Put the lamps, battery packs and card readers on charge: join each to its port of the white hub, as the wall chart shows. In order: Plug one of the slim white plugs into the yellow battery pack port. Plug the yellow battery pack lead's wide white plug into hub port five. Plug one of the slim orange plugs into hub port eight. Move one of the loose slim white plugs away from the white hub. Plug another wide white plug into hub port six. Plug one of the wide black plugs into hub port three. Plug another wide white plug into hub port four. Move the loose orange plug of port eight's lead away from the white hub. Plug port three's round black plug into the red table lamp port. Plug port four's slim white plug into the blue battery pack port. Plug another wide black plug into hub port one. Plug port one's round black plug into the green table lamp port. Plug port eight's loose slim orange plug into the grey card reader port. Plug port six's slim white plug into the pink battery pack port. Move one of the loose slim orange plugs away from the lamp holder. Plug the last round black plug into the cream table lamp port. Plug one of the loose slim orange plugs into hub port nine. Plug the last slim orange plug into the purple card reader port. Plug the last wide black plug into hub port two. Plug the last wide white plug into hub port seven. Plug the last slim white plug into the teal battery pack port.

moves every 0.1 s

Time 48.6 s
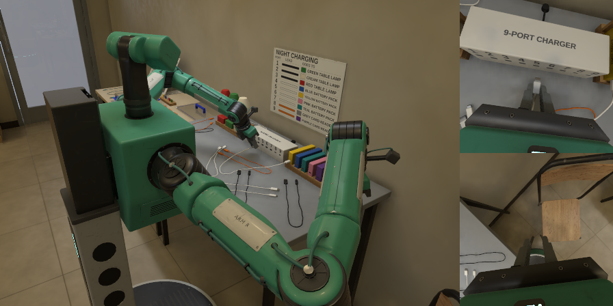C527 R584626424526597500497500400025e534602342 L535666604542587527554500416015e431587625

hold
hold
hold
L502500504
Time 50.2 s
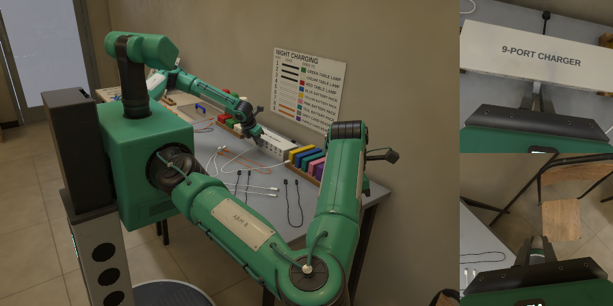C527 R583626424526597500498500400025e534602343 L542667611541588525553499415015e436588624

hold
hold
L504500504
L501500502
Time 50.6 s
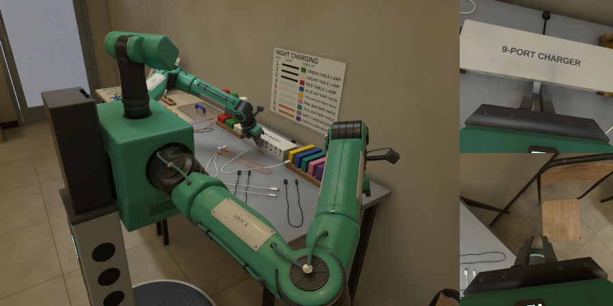C527 R583626424526597500497500400025e534602343 L542667611542587526553499415015e436588624

L499500500
L498500499
L498500499
hold
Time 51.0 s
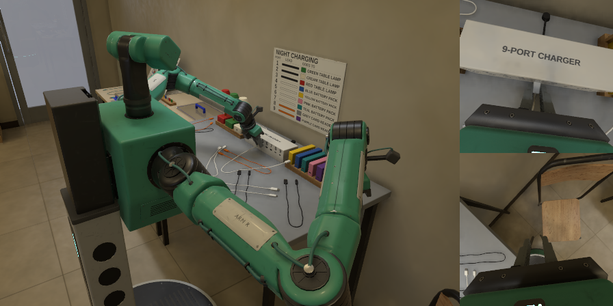C527 R584626424526597500497500400025e534602343 L542667611543586526553499415015e435588625

hold
hold
L498499499499500500510
L498499499499500500507
L498499500500500500500
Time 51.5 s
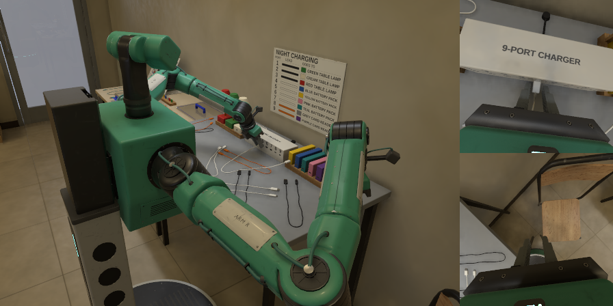C527 R584626424526597500497500400025e534602342 L542667611543586526553499415023e434588625

hold
L499497500
L498494499
L496488499500499500500
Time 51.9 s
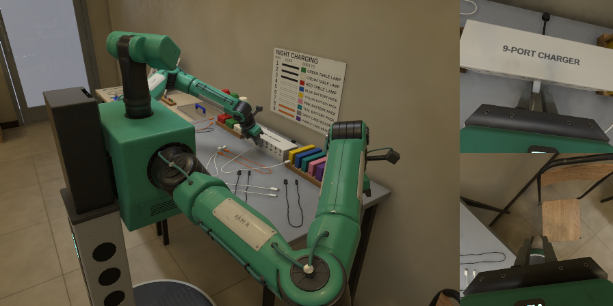C527 R584626424526597500497500400025e534602342 L542666611543586526553499415022e434588625

L492482498500497500500
L488479498500492500500e495488499
L483481499500486500500e497488498
L480486500500479500500e500491498
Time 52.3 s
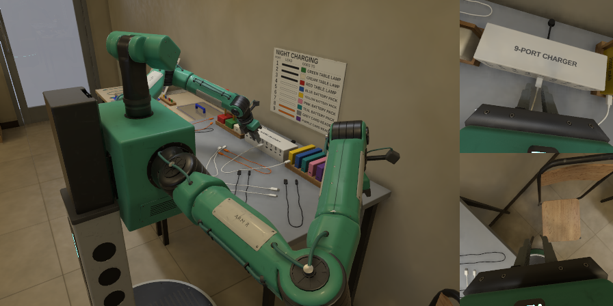C527 R583626424526597500497500400025e534602342 L537659610540586531562499422022e431584625

L477492502500472500500e504494498
L476497504500468500500e509496497
L474500504500466501500e511497497
L473500504500466501500e511499497
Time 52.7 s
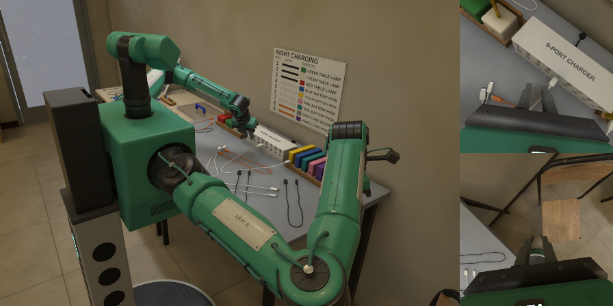C527 R584626424525597500497500400025e534602342 L527657612523587544590499456022e433582624

L473499503500466500500e510499497
L473500503501465500500e509501498
L473500503501465501500e509501498
L473500502500465501503e507502499
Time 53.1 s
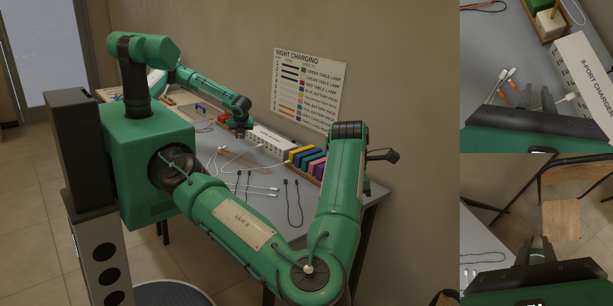C527 R584626424526597500497500400025e534602342 L517658613499587550600499504022e436582623

L473500501500465500500e504503500
L474500501500466500500e503504500
L474502501500467501500e500505501
L478504500500472501500e500505501
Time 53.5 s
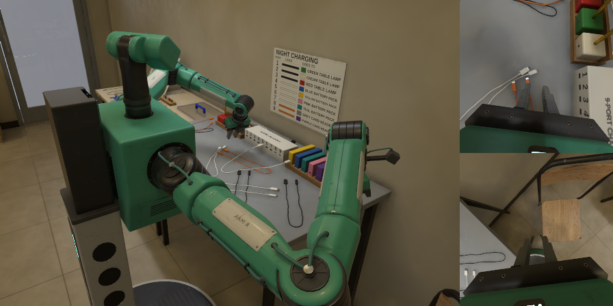C527 R584626424526597500497500400025e534602342 L506658614475587543586500551025e437583623

L483508499500477500500
L488510500500484500500
L492511500500491500500
L496508500
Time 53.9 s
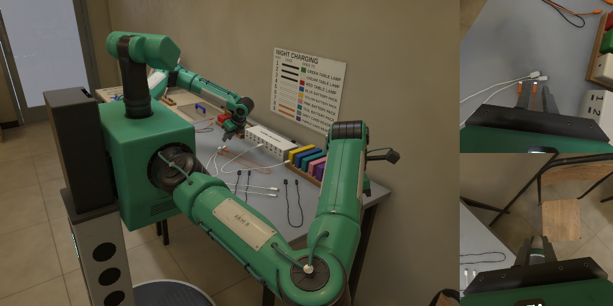C527 R584626424526597500497500400025e534602342 L501662614465587535571500571025e436586624

L498504500500499500500
L499501500
hold
hold
hold
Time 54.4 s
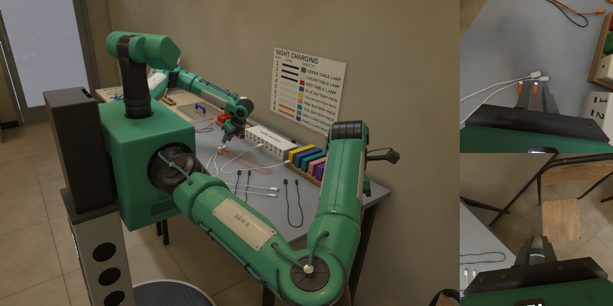C527 R584626424526597500497500400025e534602342 L501663614464587535570500571025e436586624

L500507500
L501515500500499500500
L501523500500498500500
L500525500
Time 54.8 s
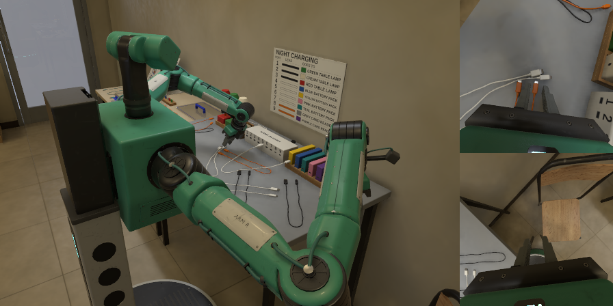C527 R584626424526597500497500400025e534602342 L502669614464587534569500572025e438589624

L499522500
L499515500
L499508500e504502499
hold
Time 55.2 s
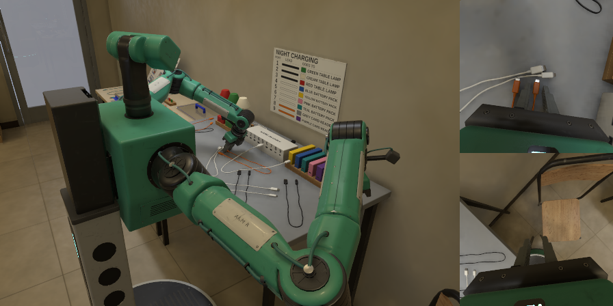C527 R583626424526597500498500400025e534602342 L502676614464587535569500572025e440593624

L499502500
hold
hold
L499501500499501500495
L499500500499502500475
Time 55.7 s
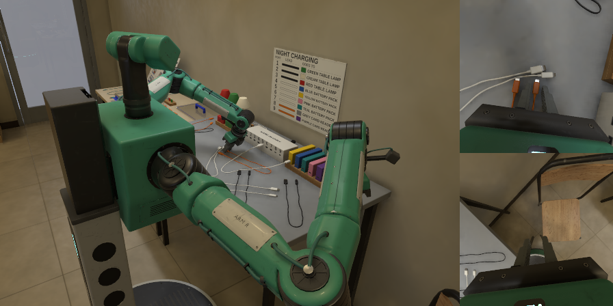C527 R584626424526597500497500400025e534602343 L502676614464586535569500572020e440592623

hold
L498500499500501500500
hold
hold
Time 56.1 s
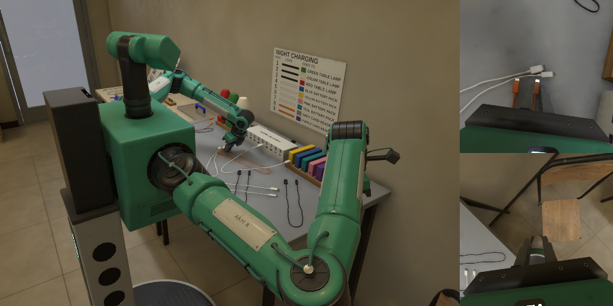C527 R584626424526597500497500400025e534602342 L502676614464586536570500571012e440592623

L499496500
L500491499
L502481498
L503473496500502500500
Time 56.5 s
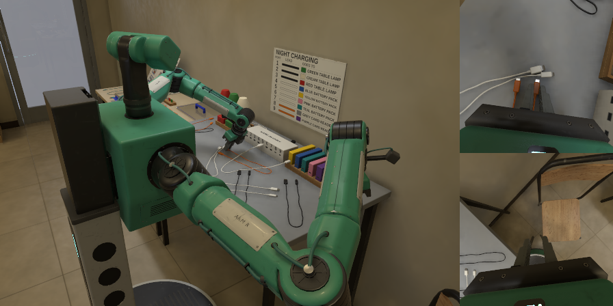C527 R584626424526597500497500400025e534602342 L502672614464587535570500571012e440591623

L507467494500506500500
L512468491500511500500e506482495
L517475489500518500500e510484494
L521484487500525500500e511487494
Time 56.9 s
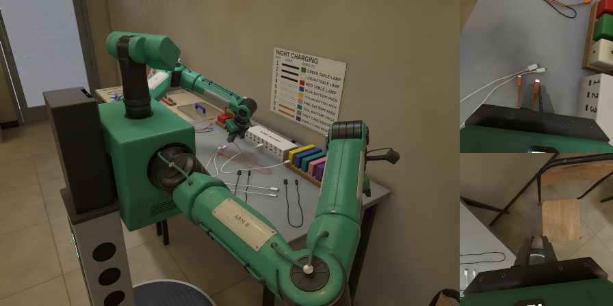C527 R583626424526597500497500400025e534602342 L507660610470587540581500559012e441584622

L525492485500530500500
L527497484500533499500
L527499483500534499500
L527499482499535499500e508497496
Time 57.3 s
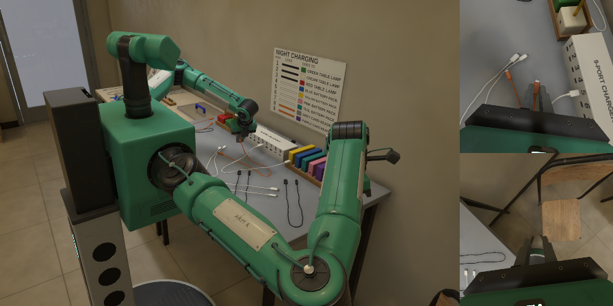C527 R584626424525597500497500400025e534602342 L518658603492586550599500517012e445582620

L528499481499535500500e508496496
L528499481500535500500e506497497
L528499480500535499500e503500499
L527499480499535499500e501502500
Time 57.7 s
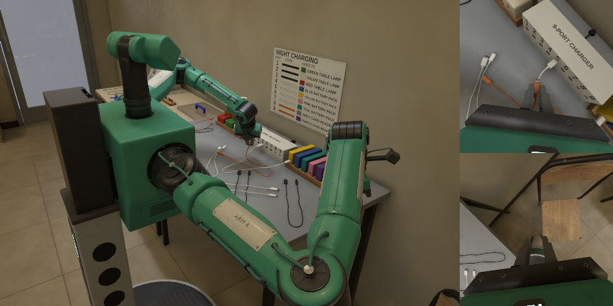C527 R584626424525597500497500400025e534602342 L530658595516586548594500467012e448580618

L527499480499535499500e501501500
L526500480499534500500e503502499
L525503483500530500500e503504500
L522506487500525499500e504507500
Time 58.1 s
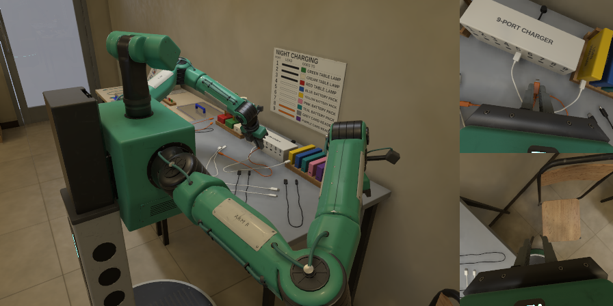C527 R584626424526597500497500400025e534602342 L541658586536587534568500427012e449581618

L518511493499518499500
L514514498499511500500
L509514501500505500500
L505511502
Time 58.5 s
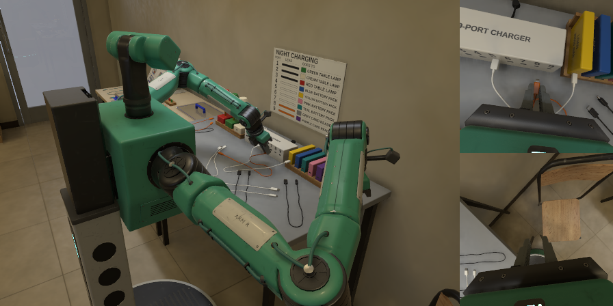C527 R584626424526597500497500400025e534602342 L548664584542587526553500415012e451585618

L502506502
L500502501
L499500501
hold
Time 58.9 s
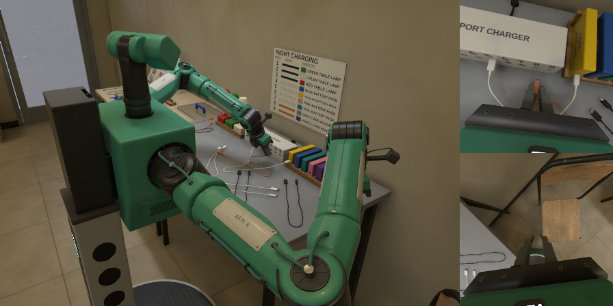C527 R584626424526597500497500400025e534602342 L549666585542587527553500415012e452586618

hold
hold
hold
hold
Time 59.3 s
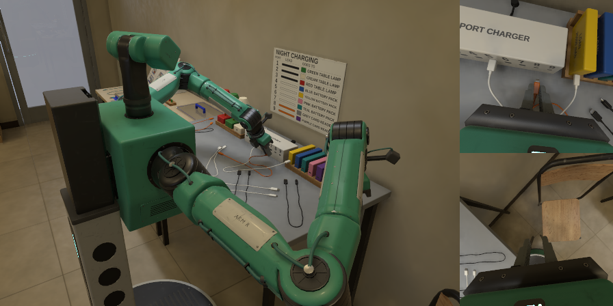C527 R584626424526597500497500400025e534602342 L549666585542587527553500415012e452586618

hold
L501501504
L504502507
L506502510499500499500
